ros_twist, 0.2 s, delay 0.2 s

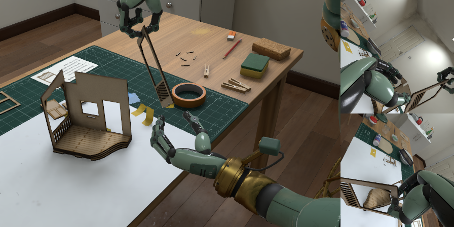R 473 -194 271, -5 -5 -100, 98 21 -6, 0, tips 14 31 90, 16 42 92, 6 38 53. L 431 -50 186, 16 -95 27, -99 -15 8, 31, tips 12 -18 104, 18 -61 105, 3 -61 105. Camera 504 415 543, -11 -80 -59, -99 14 0

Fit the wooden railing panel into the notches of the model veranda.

right_twist: {linear: {x: 0.083, y: 0.028, z: -0.029}, angular: {x: -0.29, y: -0.38, z: 0.46}}
right_gripper: {position: 0.000}
right_thumb: {thumb_x: 0.000, thumb_y: 0.000, thumb_z: 0.000}
right_index: {index_x: 0.000, index_y: 0.000, index_z: 0.000}
right_middle: {middle_x: 0.000, middle_y: 0.000, middle_z: 0.000}
left_twist: {linear: {x: -0.005, y: 0.048, z: -0.015}, angular: {x: 0.00, y: 0.00, z: 0.00}}
left_gripper: {position: 0.031}
left_thumb: {thumb_x: 0.000, thumb_y: 0.000, thumb_z: 0.000}
left_index: {index_x: 0.000, index_y: 0.000, index_z: 0.000}
left_middle: {middle_x: 0.000, middle_y: 0.000, middle_z: 0.000}
